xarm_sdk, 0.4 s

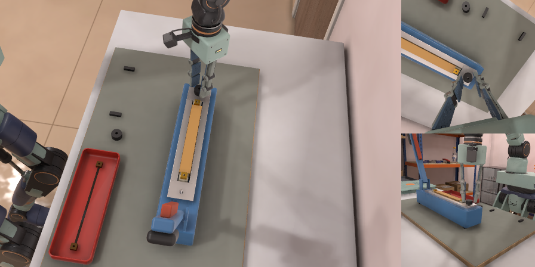R 593 151 133, 0 -1 -100, -69 72 0, 31. Base. Camera 635 -595 988, -2 58 -82, 99 14 7
arm.set_servo_cartesian([592.5, 151.0, 132.9, -179.9, -0.3, -136.1])
arm.set_gripper_position(189)
base.move(0.0, 0.0, 0.0)

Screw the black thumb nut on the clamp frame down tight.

arm.set_servo_cartesian([592.9, 150.8, 130.2, -179.8, -0.4, -85.0])
base.move(-0.2, 0.0, 0.0)
